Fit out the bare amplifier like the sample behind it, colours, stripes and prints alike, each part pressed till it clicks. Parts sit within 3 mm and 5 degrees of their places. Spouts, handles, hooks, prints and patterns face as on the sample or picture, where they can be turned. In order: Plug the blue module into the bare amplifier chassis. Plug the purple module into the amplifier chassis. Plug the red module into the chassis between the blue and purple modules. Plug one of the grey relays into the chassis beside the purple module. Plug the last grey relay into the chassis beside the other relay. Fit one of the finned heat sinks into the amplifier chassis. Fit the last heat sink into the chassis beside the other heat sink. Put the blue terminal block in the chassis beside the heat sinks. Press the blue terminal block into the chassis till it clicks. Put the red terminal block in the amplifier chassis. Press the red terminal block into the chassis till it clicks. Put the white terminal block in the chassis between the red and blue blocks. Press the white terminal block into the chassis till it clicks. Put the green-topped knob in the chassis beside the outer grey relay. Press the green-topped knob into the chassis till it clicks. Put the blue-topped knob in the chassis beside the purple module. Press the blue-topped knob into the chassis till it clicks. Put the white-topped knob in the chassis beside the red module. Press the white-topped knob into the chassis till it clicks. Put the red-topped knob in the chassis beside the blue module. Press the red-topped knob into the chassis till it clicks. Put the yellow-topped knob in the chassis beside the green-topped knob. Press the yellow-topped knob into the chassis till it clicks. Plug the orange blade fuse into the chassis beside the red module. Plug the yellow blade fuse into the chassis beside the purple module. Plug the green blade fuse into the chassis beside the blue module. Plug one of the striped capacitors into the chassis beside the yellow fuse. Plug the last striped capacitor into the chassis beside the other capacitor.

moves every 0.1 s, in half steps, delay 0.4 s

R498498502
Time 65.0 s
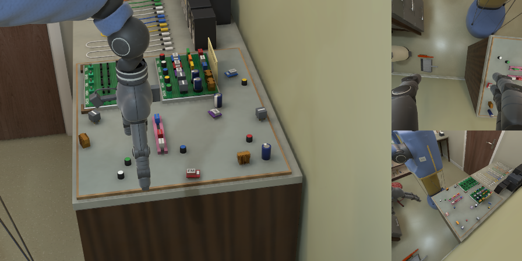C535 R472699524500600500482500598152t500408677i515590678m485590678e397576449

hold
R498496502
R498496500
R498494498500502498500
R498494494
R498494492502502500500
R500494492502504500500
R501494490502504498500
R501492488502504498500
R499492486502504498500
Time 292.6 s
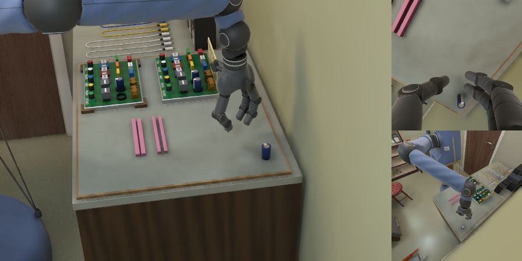C535 R528747616503600503578496562032t500472676i515527678m485526678e427637570

R506500498
hold
hold
hold
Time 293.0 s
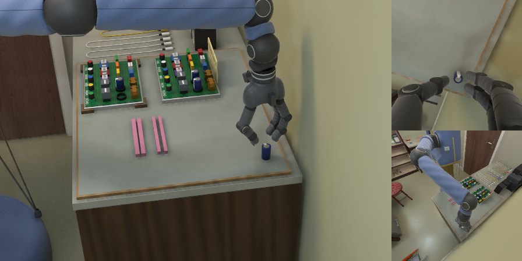C535 R544749604504600502590496544032t500472676i515527678m485526678e433645582

R498508502500504500500
R496516502500510500500e507518512
R496522504500512500500e507520512
R496522504500510498500
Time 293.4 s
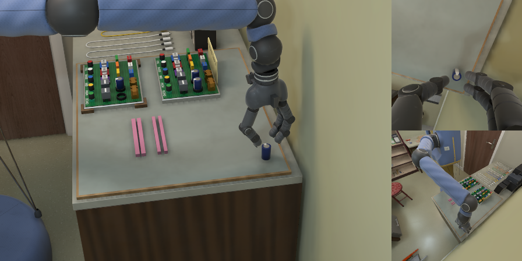C535 R545750603505600501590495542032t500472676i515527678m485526678e433645582

R496520502500506498500
R496512500
hold
hold
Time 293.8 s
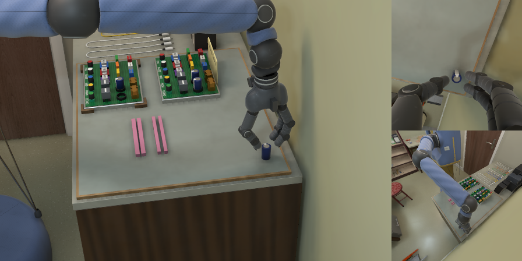C535 R545753603505600501593495537032t500472676i515527678m485526678e434647583

hold
hold
hold
hold
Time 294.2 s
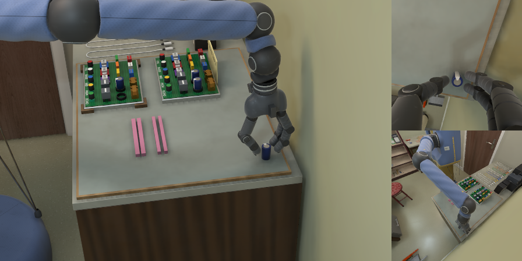C535 R545757603505600501594495534032t500472676i515527678m485526678e434649581

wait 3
R496496502t500504500i500495500m500496500
hold
Ri500495500
Rt500504500i500495500m500496500
Rt500504500i500495500m500496500
Ri500495500
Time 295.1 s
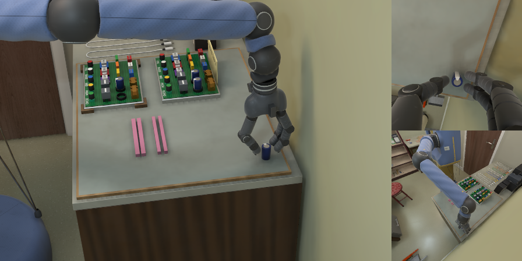C535 R545757603505600501594494534031t500473676i515526678m485526678e433649581

Rt500504500i500495500m500496500
Rt500499500i500499500m500496500
Ri500501499m500496500
Rt500503499i500497499m500499500
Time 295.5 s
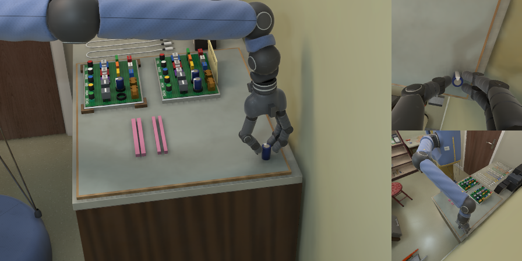C535 R545757603505600501594494534020t500478676i515520678m485521678e433649581

Rt500508498i500494498m500498499
Rm500499499
R496490502t500507498m500497498
R496482504i500494498m500496498
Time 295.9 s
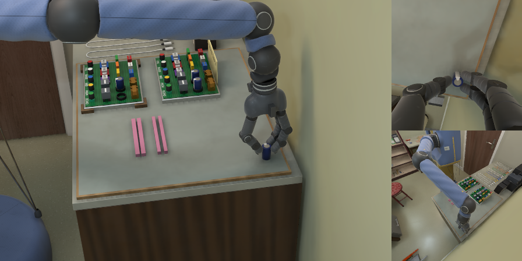C535 R545757603506600501594494534017t500478676i515518678m485518678e433649581

R485464511498496500500i500493498m500495498
R469442520498490500500t500507498
R444438535500480500500i500492498
R419452552502470500500t500508497m500495499e471458448
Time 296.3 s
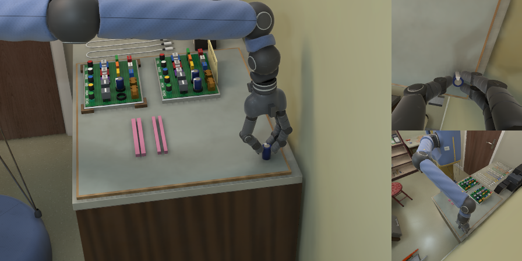C535 R545756603505600501594494534015t500481676i515517678m485518678e433648581

R405474563502464502500t500509496m500494498e469466448
R398488569500462502500t500510496i500491497e472478455
R398498571500462502500e476488461
R396500571502462502500t500509497e480490467
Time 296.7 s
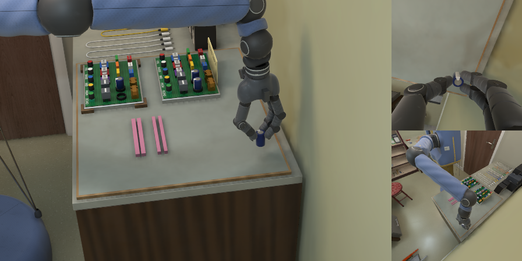C535 R538746608506600501591494542014t500481676i515517678m485518677e429640574

R396498571502460502500e481492471
R396496571502460502500e485492479
R396498571502462502500e489494485
R396498571502462502500e493494490
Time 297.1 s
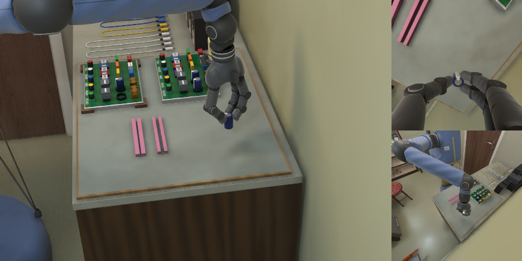C535 R517743622506600502575494566013t500481676i515517678m485517677e422633562

R396500571502460502500e496494496
R398500571502460502500e500496502
R398498571502460504500e502496506
R398498571502460504500e505494512
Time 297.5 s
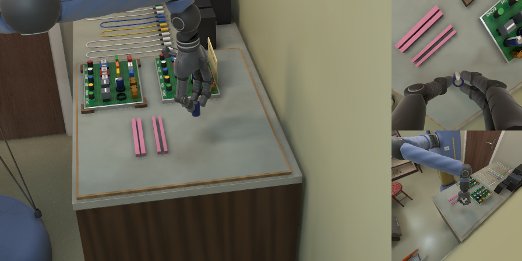C535 R494743637506600504553493585014t500481676i515517678m485517677e418630557

R396498571502462502500e509496518
R396498571502462502500e511496521
R402500567502462502500e513494527
R413502562502466502500
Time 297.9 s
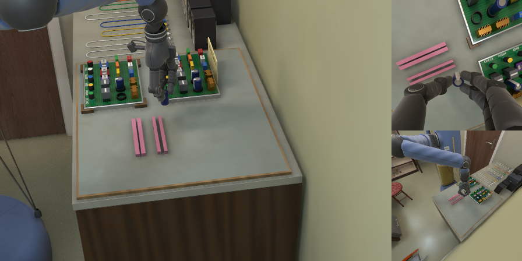C535 R472743652504600506525493596014t500481676i515517678m485517677e417627557

R435510547502476502500
R462522528500486502500
R481526513i500490496
R494520506502498502500
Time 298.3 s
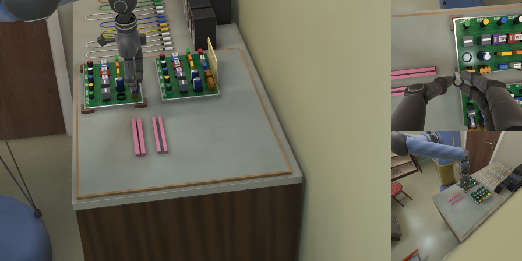C535 R450743667502600507497493600014t500481676i515517678m485517677e419624562

R498510502
hold
hold
hold
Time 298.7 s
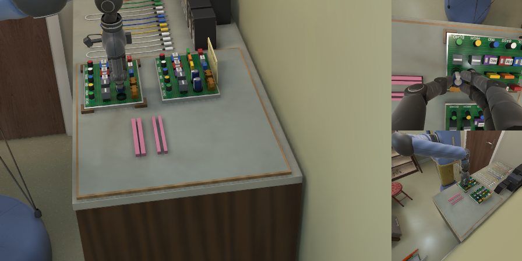C535 R441747673501600507484493599014t500481676i515517678m485517677e422626567

hold
hold
R500500502
hold
R498498502
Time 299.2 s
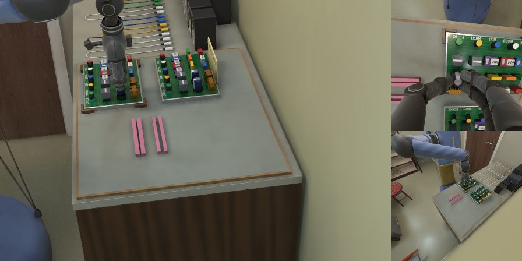C535 R440749673500600508484492598013t500481676i515517678m485517677e422628566

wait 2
R498498500496510502500
R500500500492518504500
R500502502494512504500
R498502502
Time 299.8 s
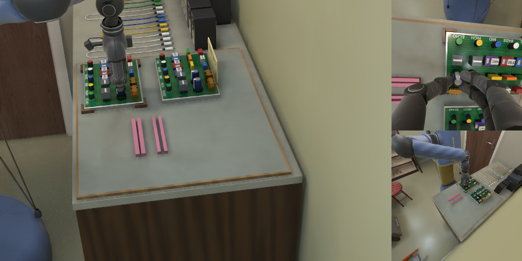C535 R441749673500600508484492598013t500481676i515517678m485517677e422628566

R496502502
R498502502
R498504502
R498506502
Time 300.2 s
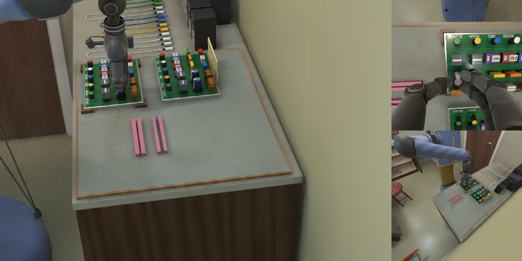C535 R441750673498600505493495600013t500481676i515517678m485517677e424628569

hold
hold
hold
R498508502t500517492i500484493m500489496
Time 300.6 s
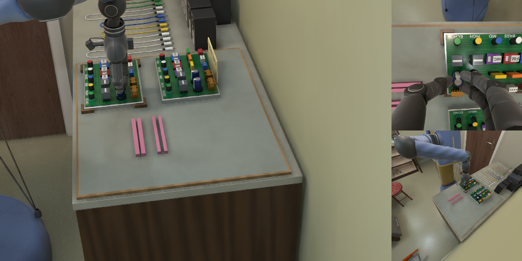C535 R441751673498600505493495600013t500481676i515517678m485517677e424629569

R498514500t500528486i500475488m500481492e502508500
R498518500t500530484i500473487m500478491
R498520502
R498526500t500530484i500475489m500477490
R498524500
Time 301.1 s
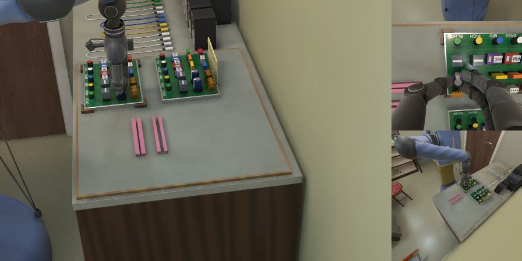C535 R441752673498600505493495600012t500482675i515516677m485517677e424629569

hold
hold
R498512502
R498500502
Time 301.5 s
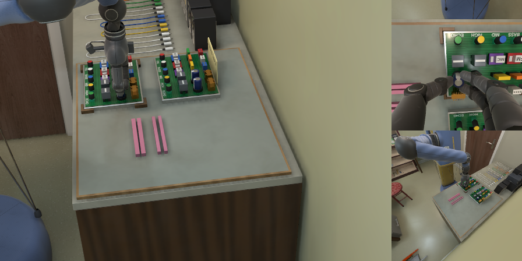C535 R441754673498600505493495600010t500483675i515516677m485516676e425630569

R498498502
R496496502
hold
hold
hold
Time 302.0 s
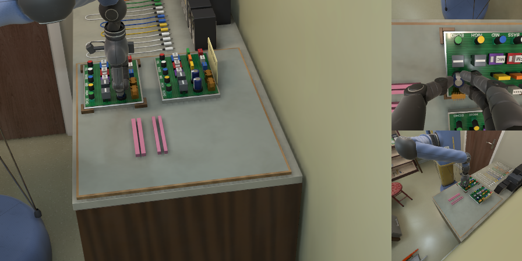C535 R441753673498600505493495600011t500483675i515516677m485516677e424630569

hold
Rt500515493i500487495m500488495
Rt500500499i500499500m500499500
Rt500499500i500501500m500501500
Rt500498500i500503500m500503500
Rt500498500i500503500m500503500
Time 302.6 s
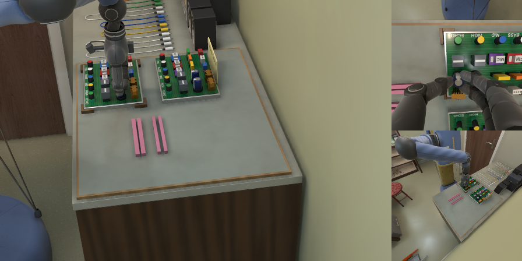C535 R441753673498600505493495600011t500483675i515516677m485516677e424630569

hold
Rm500501500
Rt500501500m500501500
R500496502t500501500
R500490502
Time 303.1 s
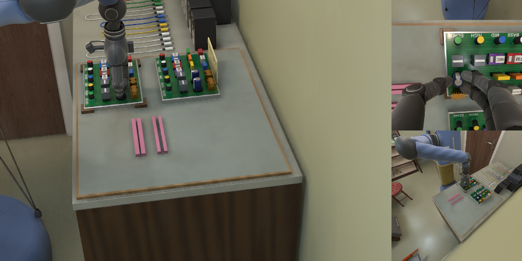C535 R441753673498600505493495600018t500479675i515520678m485520677e424630569

R498478502
R498462502e490476495
R498450502t500499500i500502500e486468495
R498442502t500497501m500501500e484466493
R498438502i500503500m500502501
R498438502t500497501
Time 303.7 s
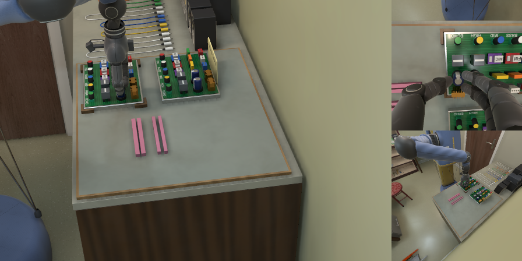C535 R441751673498600505493495600019t500479675i515520678m485521677e424629569

R498442502
R498446502m500501500
R498458502e486472497
R500474502e488470503
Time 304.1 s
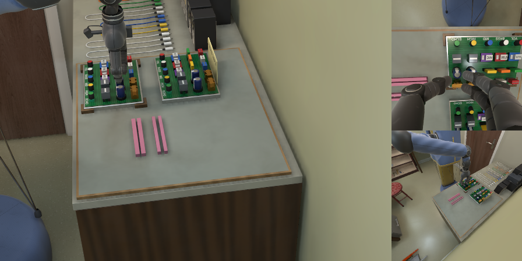C535 R441739673498600505493495600022t500477676i515522678m485521677e420621568

R500486502t500499500e492480504
hold
hold
hold
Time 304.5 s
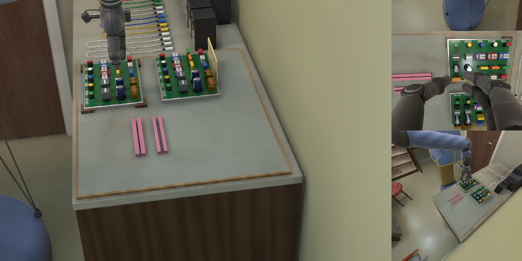C535 R441728673498600505493495600025t500476676i515523678m485523678e417614567

hold
hold
hold
hold
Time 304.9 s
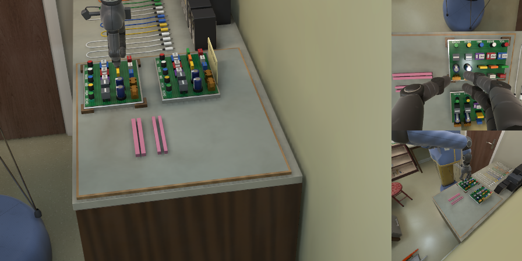C535 R441727673498600505493495600026t500475676i515523678m485523678e416611568

hold
hold
hold
hold
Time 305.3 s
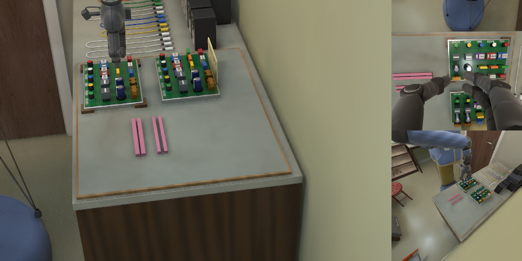C535 R441727673498600505493495600026t500475676i515523678m485523678e416611568

hold
hold
hold
hold
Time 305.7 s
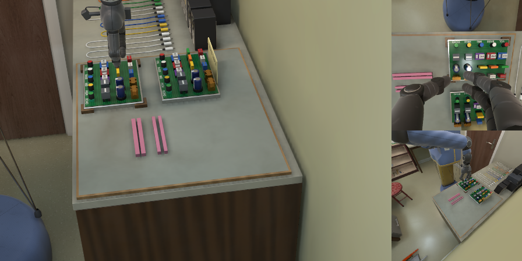C535 R441727673498600505493495600026t500475676i515523678m485523678e416611568

done
